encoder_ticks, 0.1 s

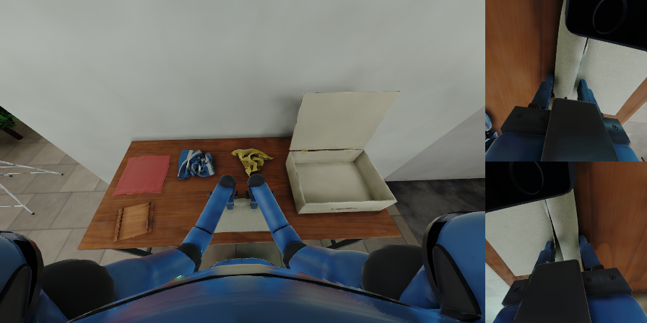R joints -20 7 85 0 -92 -70, 456 -80 16, 0 0 -100, 100 0 0, 49. L joints -24 9 82 0 -92 -67, 457 51 17, 0 0 -100, -100 0 0, 49. Torso joints 756. Base. Camera 104 -3 874, 60 -2 -80, -4 -100 0
1822,2130,3014,2048,998,1250,49,1780,2152,2987,2047,1003,1290,49,756,0,0,2048

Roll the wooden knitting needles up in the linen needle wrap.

1822,2128,3015,2048,998,1250,52,1779,2150,2988,2047,1003,1291,52,756,0,0,2048
